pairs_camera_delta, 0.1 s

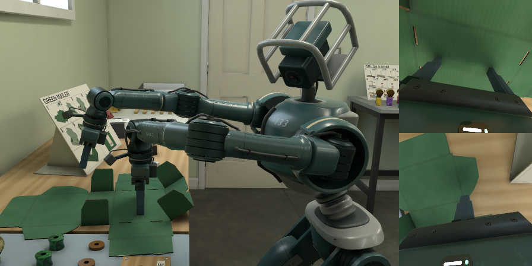R -353 94 1248, -29 94 19, -14 -23 96, 0. L -167 196 1164, -3 97 23, -12 -24 96, 107. Base. Camera 481, 2 -97 -23

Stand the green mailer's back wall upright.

R: position x=-2 y=+13 z=+1 rotation rx=-0.2 ry=-0.6 rz=+0.5 grip=+1 | L: position x=+1 y=+13 z=+3 rotation rx=+0.2 ry=+0.3 rz=-0.5 grip=+1 | base forward=+0 left=+0 turn_left=+0.0
